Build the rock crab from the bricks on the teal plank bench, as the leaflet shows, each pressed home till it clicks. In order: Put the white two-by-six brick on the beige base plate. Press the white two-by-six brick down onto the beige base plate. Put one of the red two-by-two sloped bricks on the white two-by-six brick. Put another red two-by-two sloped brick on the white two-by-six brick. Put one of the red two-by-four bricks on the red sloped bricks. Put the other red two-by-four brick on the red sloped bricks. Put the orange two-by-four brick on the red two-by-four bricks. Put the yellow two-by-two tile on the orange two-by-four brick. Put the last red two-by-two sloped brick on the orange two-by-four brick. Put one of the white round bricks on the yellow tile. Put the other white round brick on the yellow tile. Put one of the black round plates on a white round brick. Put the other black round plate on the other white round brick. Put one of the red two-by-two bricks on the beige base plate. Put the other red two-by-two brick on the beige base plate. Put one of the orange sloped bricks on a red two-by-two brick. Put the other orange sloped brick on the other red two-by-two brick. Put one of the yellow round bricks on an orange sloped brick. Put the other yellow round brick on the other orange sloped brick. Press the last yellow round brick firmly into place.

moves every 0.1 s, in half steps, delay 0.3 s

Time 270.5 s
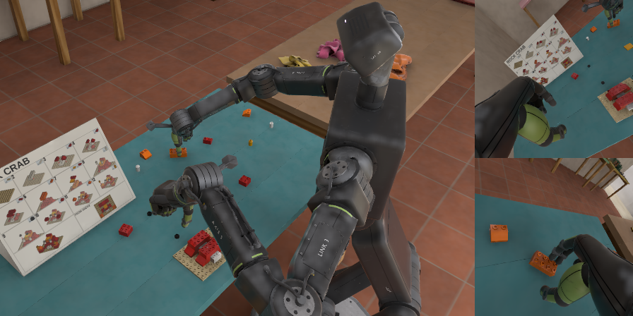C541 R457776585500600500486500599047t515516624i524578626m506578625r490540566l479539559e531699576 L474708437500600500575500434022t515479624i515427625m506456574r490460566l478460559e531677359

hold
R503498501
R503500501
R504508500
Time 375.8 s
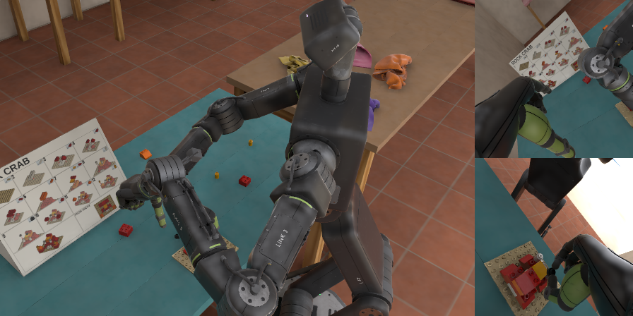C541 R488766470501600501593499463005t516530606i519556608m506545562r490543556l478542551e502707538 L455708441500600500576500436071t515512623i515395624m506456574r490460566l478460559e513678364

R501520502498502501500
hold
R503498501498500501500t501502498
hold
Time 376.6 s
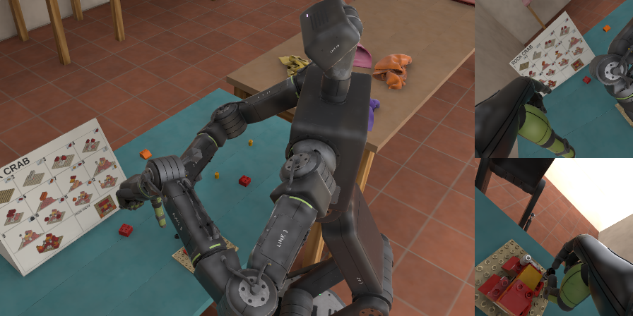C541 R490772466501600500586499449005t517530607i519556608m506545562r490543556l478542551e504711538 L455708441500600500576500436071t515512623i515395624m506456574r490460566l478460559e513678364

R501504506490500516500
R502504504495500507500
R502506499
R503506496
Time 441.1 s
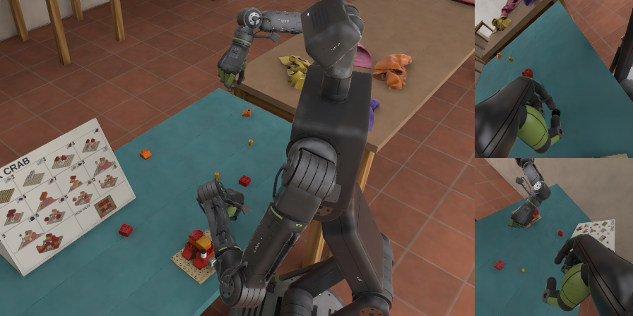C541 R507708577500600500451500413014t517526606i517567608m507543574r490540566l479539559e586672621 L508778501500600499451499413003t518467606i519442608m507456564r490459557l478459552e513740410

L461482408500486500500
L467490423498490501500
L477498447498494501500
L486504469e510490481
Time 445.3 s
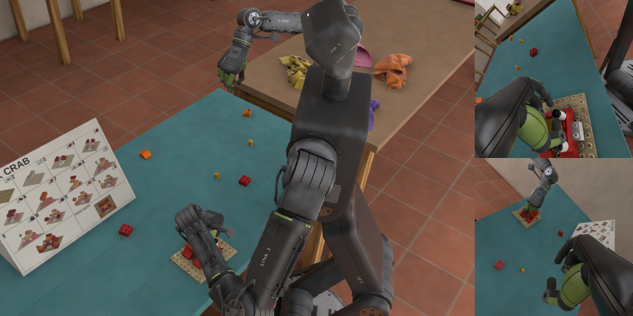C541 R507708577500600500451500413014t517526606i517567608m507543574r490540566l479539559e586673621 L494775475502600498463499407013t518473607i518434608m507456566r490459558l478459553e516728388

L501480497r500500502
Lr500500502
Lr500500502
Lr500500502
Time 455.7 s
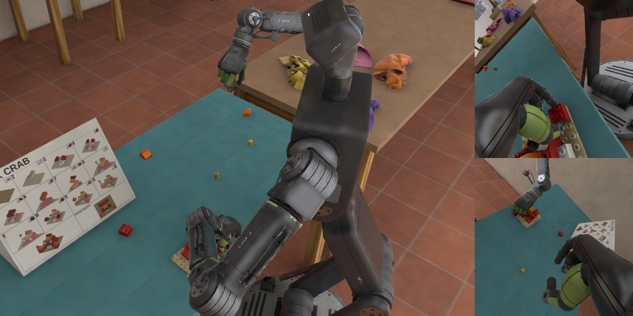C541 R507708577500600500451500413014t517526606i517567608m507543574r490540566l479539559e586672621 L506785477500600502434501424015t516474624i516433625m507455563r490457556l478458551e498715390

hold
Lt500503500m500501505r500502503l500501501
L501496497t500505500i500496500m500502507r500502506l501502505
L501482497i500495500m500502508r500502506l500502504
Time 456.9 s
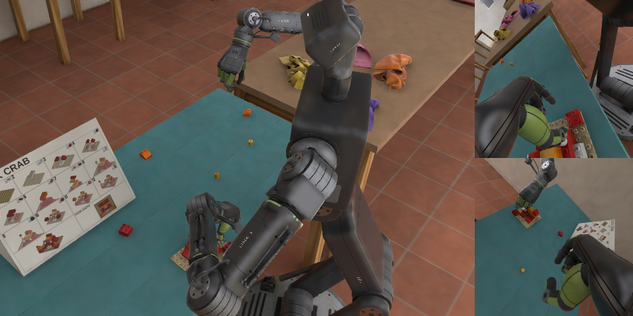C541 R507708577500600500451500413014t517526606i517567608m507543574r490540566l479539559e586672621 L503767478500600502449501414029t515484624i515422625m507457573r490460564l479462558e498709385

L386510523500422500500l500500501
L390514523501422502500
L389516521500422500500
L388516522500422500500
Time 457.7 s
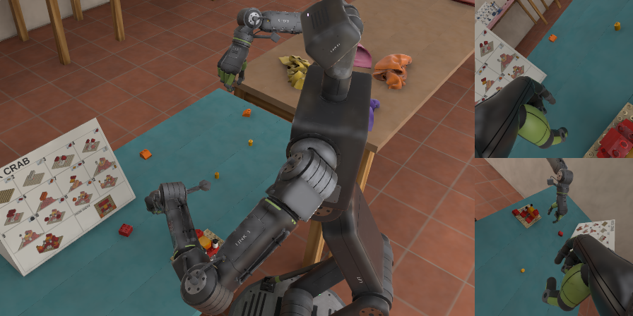C541 R507707577500600500451500413014t517526606i517567608m507543574r490540566l479539559e586672621 L456764488500600501554500416029t515484624i515422625m507457574r490460566l478461559e494715395

L414532517498456501500
L448536509498474501500
L481534503499488503500
L499522498
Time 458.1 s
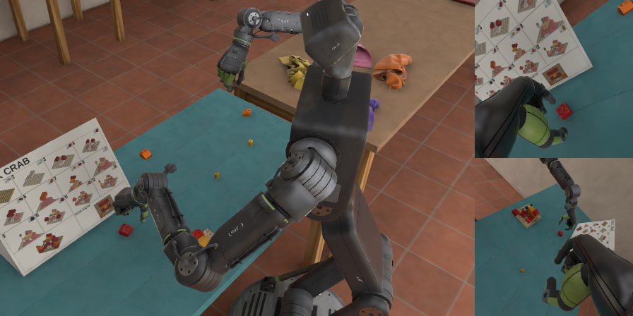C541 R507708577500600500451500413014t517526606i517567608m507543574r490540566l479539559e586672621 L431770493500600500588500453029t515484624i515422625m507457574r490460566l478461559e488722413

hold
hold
L502500499
L502502499
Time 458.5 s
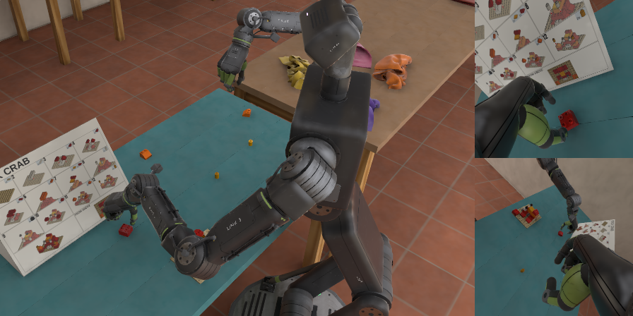C541 R507708577500600500451500413014t517526606i517567608m507543574r490540566l479539559e586672621 L424776495500600500593500464029t515484624i515422625m507457574r490460566l478461559e488724421

L503510496502498499500
L504520495
L503530496
L502536495
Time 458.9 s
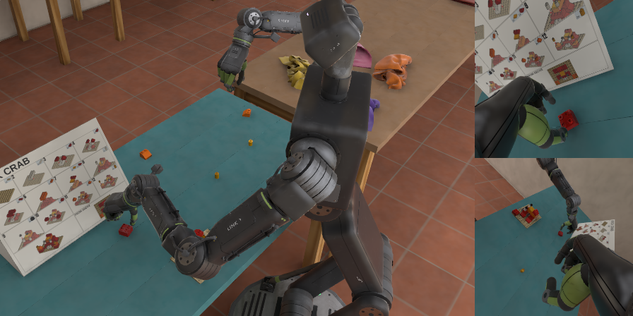C541 R507708577500600500451500413014t517526606i517567608m507543574r490540566l479539559e586672621 L424777495500600500593500464029t515484624i515422625m507457574r490460566l478461559e488724421

L501530497
L502520499
L502508499
hold
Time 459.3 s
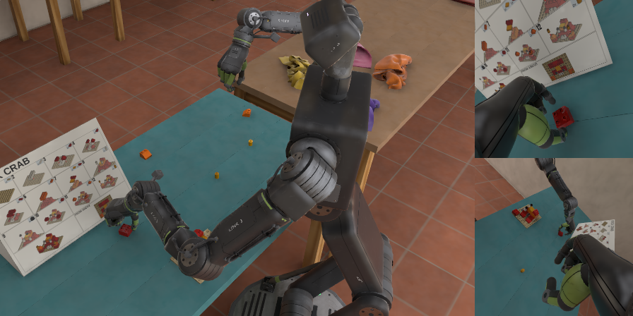C541 R507708577500600500451500413014t517526606i517567608m507543574r490540566l479539559e586672621 L424783494500600500594500465029t515484624i515422625m507457574r490460566l478461559e490726422

L501498497
hold
Lt500495500i500504500
L501496497500498500500
Li500504500
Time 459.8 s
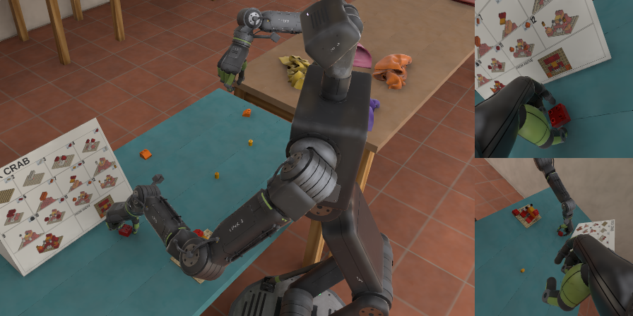C541 R507708577500600500451500413014t517526606i517567608m507543574r490540566l479539559e586672621 L424786494500600500594500465029t515484624i515422625m507457574r490460566l478461559e491727422

Lt500496500i500504500
Li500504500
Lt500497500i500504500
Lt500497500i500504500
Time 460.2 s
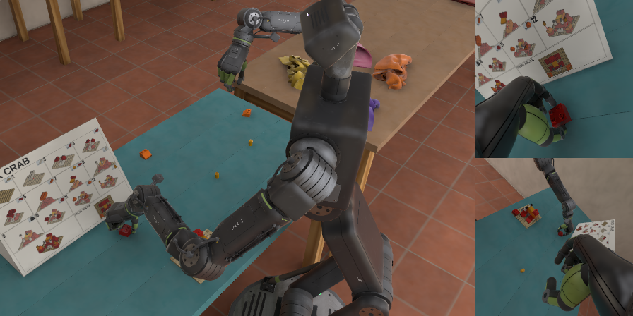C541 R507708577500600500451500413014t517526606i517567608m507543574r490540566l479539559e586672621 L424786494500600500594500466022t515479624i515427625m507457574r490460566l478461559e491727422

Lt500497500i500504500
Lt500496500i500504500
Lt500498500i500502500
Lt500492498i501508498m500500498r500500498l501499499
L501496497t501485496i502514496m500500497r500500497l501500497
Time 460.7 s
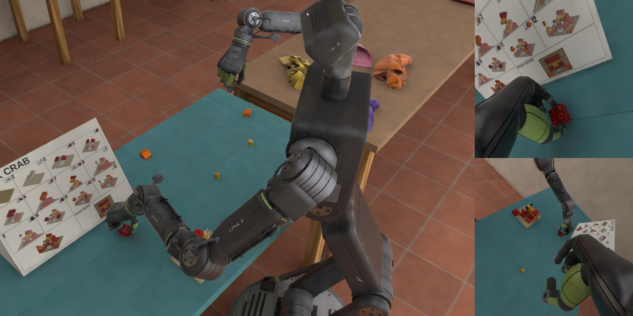C541 R507708577500600500451500413014t517526606i517567608m507543574r490540566l479539559e586672621 L424786494500600500594500466016t515476624i515432625m507457574r490460566l478461559e491727422

L501482497t501484495i502516495m500500497
L504466495t501483496i502517496m500500497r500500497l501500497
L523458484501506502500m500500497r500500497
L547458469500512500500t501484496i502516495m500500497l501499498e507488440
L573470449500520500500m500500497r500500497l500500498e521484415
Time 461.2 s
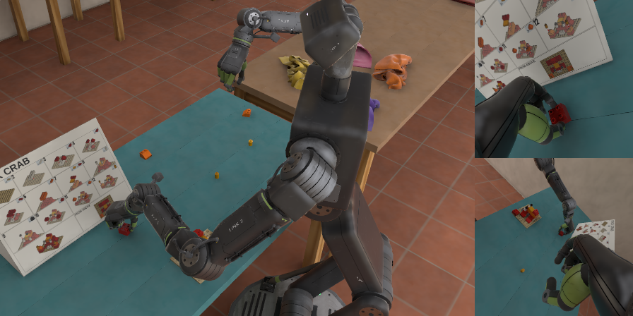C541 R507708577500600500451500413014t517526606i517567608m507543574r490540566l479539559e586672621 L424784494500600500594500466014t515474624i515433625m507457571r490460563l479461557e490727422

L593482436500528500500e537480398
L604492431500534500500m500500497r500499497l500500498
L607498429500534500500
L607500429500528500500m500500497l500499498
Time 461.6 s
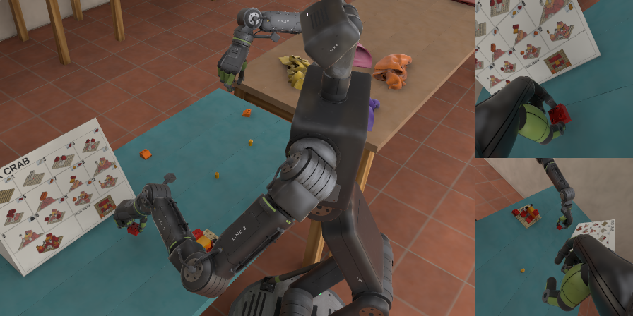C541 R507707577500600500451500413014t517526606i517567608m507543574r490540566l479539559e586672621 L436776486499600500589501455014t515474624i515433625m507457567r491460560l479461554e493724409

L608500431499520498500m500499498r499499499
L608502431499512498500
L604504431
L594506438m500499499r500499499l500499499
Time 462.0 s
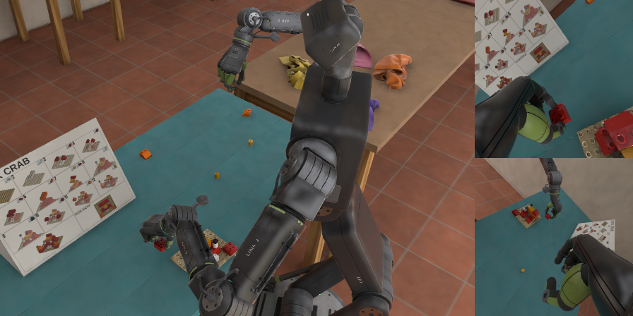C541 R507708577500600500451500413014t517526606i517567608m507543574r490540566l479539559e586672621 L462775469498600500576501436014t515474624i515433625m507456564r490459557l479460552e508715382

L581510447
L551518464
L527522482
L510514493
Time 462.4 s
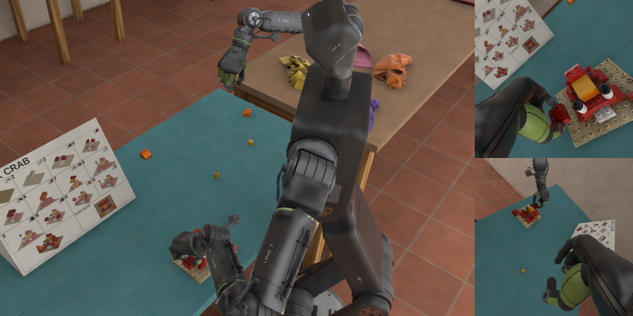C541 R507707577500600500451500413014t517526606i517567608m507543574r490540566l479539559e586672621 L480776457498600500575501434015t515474624i515433625m507455563r490458556l478459551e518707371

hold
hold
hold
L500504500501502497500
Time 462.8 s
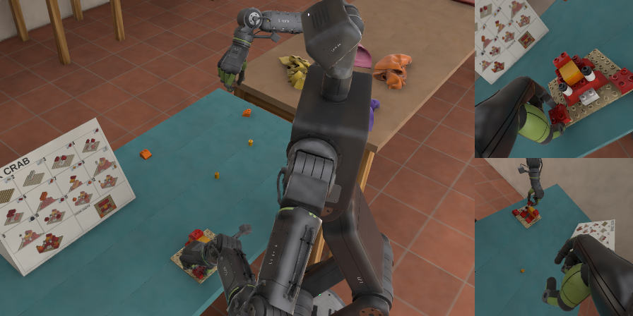C541 R507708577500600500451500413014t517526606i517567608m507543574r490540566l479539559e586672621 L485780453499600500575501434015t515474624i515433625m507455563r490458556l478459551e522704368

L497508499502502495500
L497508499
L500506500
L503506501
L503508501e495502503
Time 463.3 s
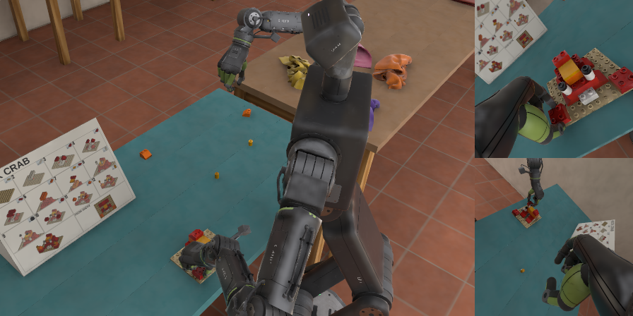C541 R507707577500600500451500413014t517526606i517567608m507543574r490540566l479539559e586672621 L485781453501600501574500433015t515474624i515433625m507455563r490458556l478459551e522704368

L503508501
L500506500
hold
hold
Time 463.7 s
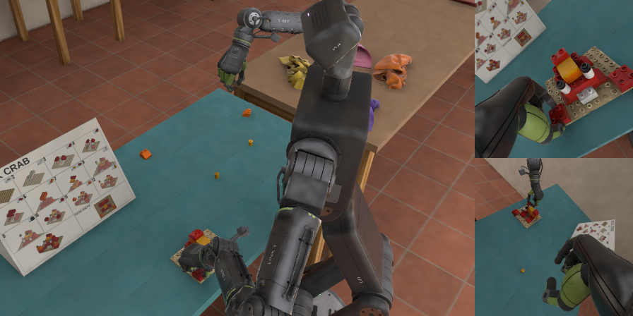C541 R507707577500600500451500413014t517526606i517567608m507543574r490540566l479539559e586672621 L485783453502600501574499433015t515474624i515433625m507455563r490458556l478459551e521705368

L502502499t501481495i503518495r500499500
L502508499t501480494i503519494
L502514499t501479494i503520494
L503516496
L503516496
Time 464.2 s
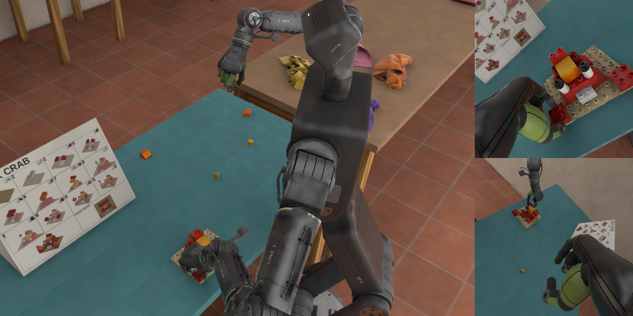C541 R507707577500600500451500413014t517526606i517567608m507543574r490540566l479539559e586672621 L485784453501600501574500433015t515474624i515433625m507455563r490457556l478459551e521705369

hold
hold
hold
L500498500500500500500t501489498i502510498
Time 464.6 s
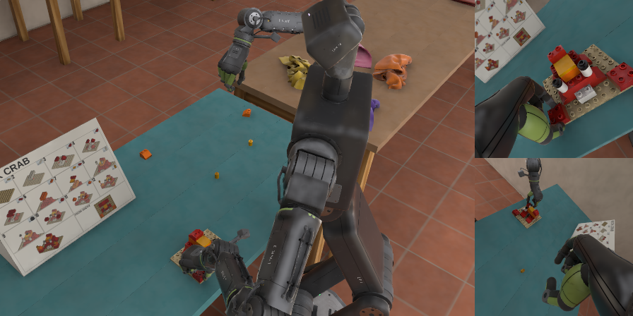C541 R507707577500600500451500413014t517526606i517567608m507543574r490540566l479539559e586672621 L485785453501600501574500433015t515474624i515433625m507455563r490457556l478459551e521706369

L502496499t500501500i500501500
Lt500502500i500498500
Lt500504500i500496500
Lt500505500i500495500m500501503r500501502l500501501
Lt500505500i500495500m500502507r500500504l500502505
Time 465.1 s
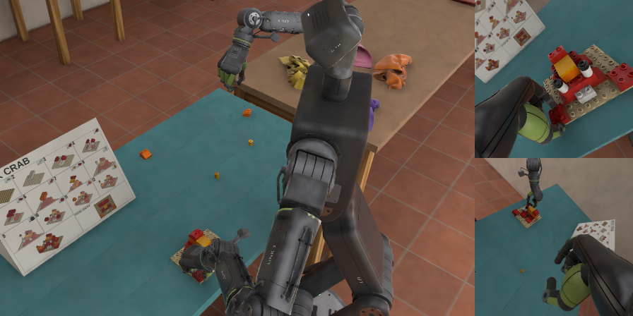C541 R507708577500600500451500413014t517526606i517567608m507543574r490540566l479539559e586672621 L485784454501600501575500433017t515475624i515432625m507455563r490457556l478459551e521706369

Lt500503500m500502507r500502506
Rt501499502i500502503 Lm499501507r500501503
Rt501492511i498511513 Lm499499505r500500502
Rt501478517i498526517 Lr500500502l501500502
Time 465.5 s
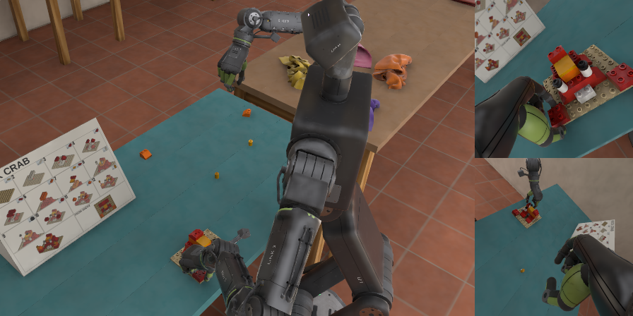C541 R507707577500600500451500413014t517526606i517567608m507543574r490540566l479539559e586672621 L485785453501600501574500433024t514480624i515426625m507457567r490458559l478460554e521706369

Rt499468514i498533511
Rt499471506i500522503 Lm500500501
Rt498483500i501512499 Lr500500502l500500502
Rt498492499 Lm500500501
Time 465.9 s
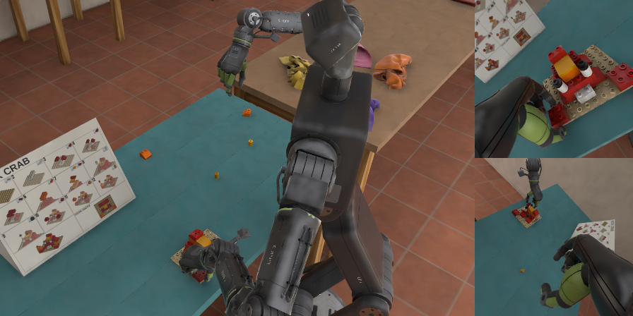C541 R507707577500600500451500413047t518506623i515593625m507543574r490540566l479539559e586672621 L485785454501600501574500433025t514481624i515425625m506456573r490459563l479461557e521706369

Ll500500502
Lr500501501
Rt500502501i500498501
R503504505500494500500t500512501i500489501 L496488497
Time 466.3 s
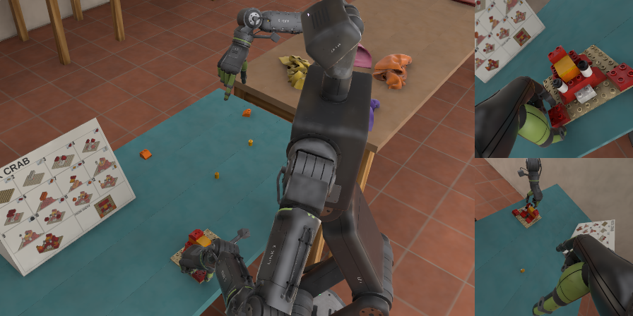C541 R507707577500600500451500413072t515488623i516605624m507543574r490540566l479539559e586672621 L485785453501600501574500433025t514481624i515425625m506457574r490459565l479461559e521706369

R504512516500486500500 L491474496
R508526532500472500500t500513501i499486501 L482452491
R511540548500456500500i499487500 L474428489
R512550559500442500500t500506499i500487500 L465406484
R513554565502430499500t500509500i500490500 L460392483
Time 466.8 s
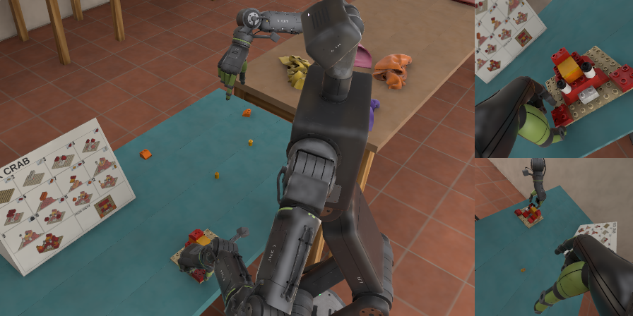C541 R507709579500600500456500410058t515496625i516595625m507543574r490540566l479539559e586673621 L484782453501600501574500433025t514481624i515425625m506457574r490459566l479461560e521704368

R513554565502424499500t500510500i500495500 L457386482
R513552563502420499500t500510500i500497500 L457386482498500501500
R512548557502422499500t500501500i500495500r500500499 L456386480
R511544553502426499500i500499500r499500500 L458386479
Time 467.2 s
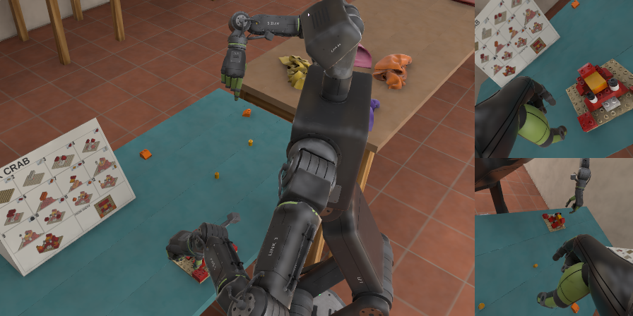C541 R510719591500600500496500400041t515506625i515581625m507543574r490540566l479539559e581676622 L477763450501600501575500433025t514481624i515425625m506457574r490460566l479461560e519691364

R511540548502432499500t500500499i500498500r499500500 L458384479
R510534542502438499500t500507499i500495499m500500499r500500499l500500499 L459384481
R510534542502436499500t500504500i500501500m500500501r501500500l500500501e470494498 L462394484500502500500
R510538546504430500500e473476500 L466408486
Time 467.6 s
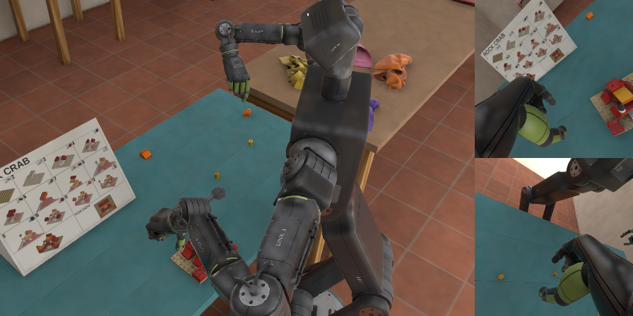C541 R512731604499600499551500414032t515512625i515576625m507543574r490540566l479539559e570683621 L466738446500600500575500434025t514481624i515425625m506457574r490460566l479461560e519679362

R509540552503424501500r500500501l500500501e475480499 L473428487
R511542551502422499500 L484452490
R511542551503420501500 L493472495
R511544553501420502500
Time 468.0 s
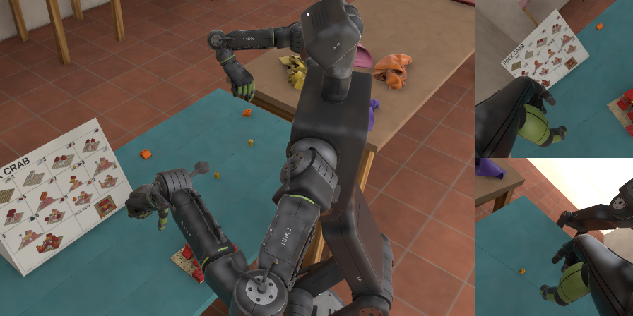C541 R514739614500600499586500449028t515516625i515576625m507543574r490540565l479539560e563682621 L457715442500600500574500433025t514481624i515425625m506457574r490460566l479461560e517678363

R512544554500420500500
R512546554503422501500
R512548554503422501500
R512548557501420502500
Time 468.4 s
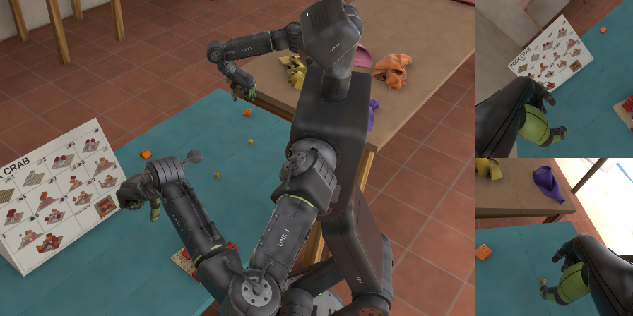C541 R516749626500600499600500506029t515516625i515577625m507543575r490540566l478539560e562682621 L455708441500600500574500433025t514481624i515425625m506457574r490460566l479461560e514678364

R512550562501420502500
R513552563501422502500
R513554563501426502500
R513552563502432504500
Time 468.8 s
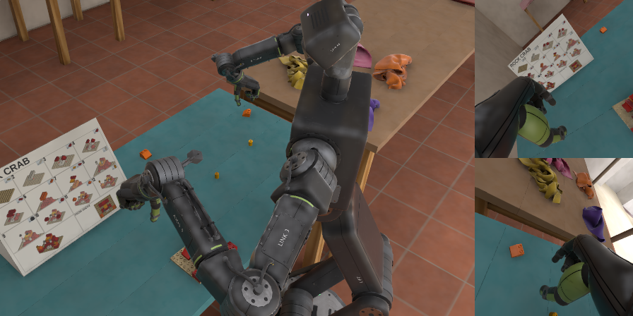C541 R519760638501600499579500561029t515516625i515577625m507543575r490540566l478539560e568683621 L455708441500600500574500433025t514481624i515425625m506457574r490460566l479461560e514678364

R511542553502448504500
R508530537501464502500
R504516521501480502500
hold
